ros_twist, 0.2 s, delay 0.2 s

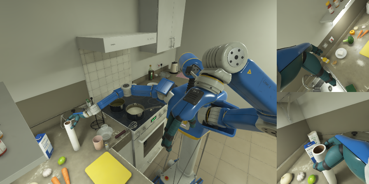R 799 -493 256, 81 23 -54, 27 -96 0, 61, tips 15 9 124, 21 85 125, 4 85 126. L 550 270 637, 0 0 -100, -100 0 0, 96, tips 15 12 123, 21 -106 124, 4 -106 125. Base. Camera 793 416 910, -51 -72 -47, -81 59 -3

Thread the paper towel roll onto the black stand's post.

right_twist: {linear: {x: 0.000, y: 0.000, z: 0.000}, angular: {x: 0.00, y: 0.00, z: 0.00}}
right_gripper: {position: 0.051}
right_thumb: {thumb_x: 0.000, thumb_y: 0.000, thumb_z: 0.000}
right_index: {index_x: 0.000, index_y: -0.013, index_z: 0.000}
right_middle: {middle_x: 0.000, middle_y: -0.018, middle_z: 0.000}
left_twist: {linear: {x: 0.000, y: 0.000, z: 0.000}, angular: {x: 0.00, y: 0.00, z: 0.00}}
left_gripper: {position: 0.096}
left_thumb: {thumb_x: 0.000, thumb_y: 0.000, thumb_z: 0.000}
left_index: {index_x: 0.000, index_y: 0.000, index_z: 0.000}
left_middle: {middle_x: 0.000, middle_y: 0.000, middle_z: 0.000}
cmd_vel: {linear: {x: 0.000, y: 0.000}, angular: {z: 0.00}}
